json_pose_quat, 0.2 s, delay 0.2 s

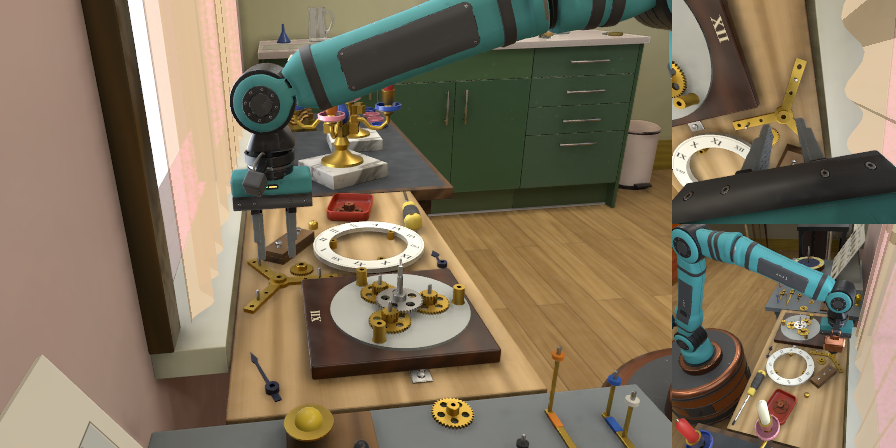R 833 196 59, 0 0 -100, 94 35 0, 33. Camera 548 897 417, 24 -89 -39, -97 -25 -3
{"arm": {"position": [0.833, 0.196, 0.059], "rotation": [0.001, 0.568, 0.823, 0.000], "gripper": 0.033}}

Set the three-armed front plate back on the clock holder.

{"arm": {"position": [0.833, 0.196, 0.021]}}
